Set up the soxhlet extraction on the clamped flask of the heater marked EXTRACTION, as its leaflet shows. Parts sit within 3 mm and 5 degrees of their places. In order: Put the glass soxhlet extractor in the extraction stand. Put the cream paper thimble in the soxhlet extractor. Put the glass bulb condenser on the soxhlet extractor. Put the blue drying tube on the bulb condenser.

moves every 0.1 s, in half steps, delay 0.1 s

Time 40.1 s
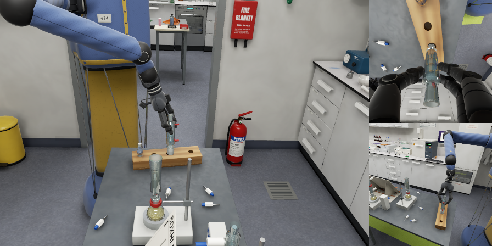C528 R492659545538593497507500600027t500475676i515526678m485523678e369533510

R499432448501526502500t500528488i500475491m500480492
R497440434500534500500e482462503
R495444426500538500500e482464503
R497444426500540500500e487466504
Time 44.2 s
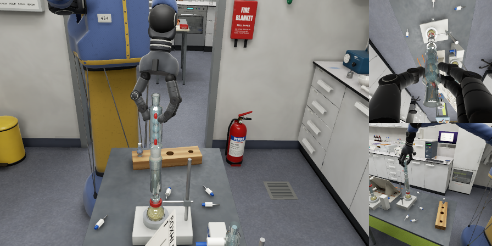C528 R483597443494594465598499481026t500476676i515526678m485522677e395494525

hold
R501498504
hold
hold
hold
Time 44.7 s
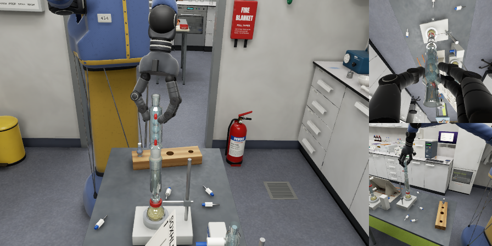C528 R483597443494594465598499481026t500476676i515526678m485522677e395494525

hold
R499500504500498500500
R499502504
R499506504
R501506504
R501508504
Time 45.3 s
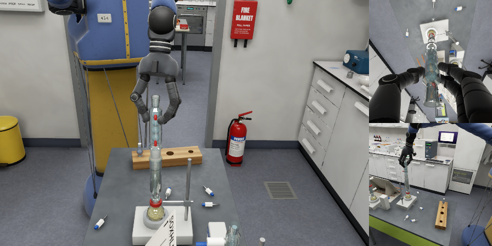C528 R483598443495594465598499482026t500476676i515526678m485522677e394495524

R501508504
R501508504
R501506502
R501506502
